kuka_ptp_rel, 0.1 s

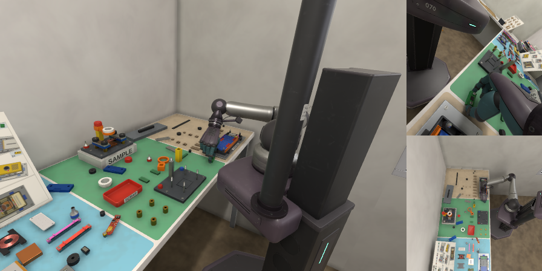R joints 64 95 91 113 -58 86 -80, 360 32 16, 0 -1 -100, -63 78 -1, 20, tips 15 22 124, 16 71 125, 7 44 70, -10 40 62, -21 39 55. Torso joints 623. Base. Camera -301 518 487, 77 -50 -41, -52 -85 6

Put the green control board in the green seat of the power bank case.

PTP_REL {A1 0.57, A2 0.15, A3 0.77, A4 0.00, A5 0.53, A6 -0.01, A7 1.13}
GRIP(5.4)
SET_middle({middle_x 0.0, middle_y 0.1, middle_z -1.7})
SET_ring({ring_x 0.0, ring_y -0.1, ring_z -1.7})
SET_little({little_x 0.8, little_y 1.1, little_z -1.6})
SET_torso({t1 1.6})
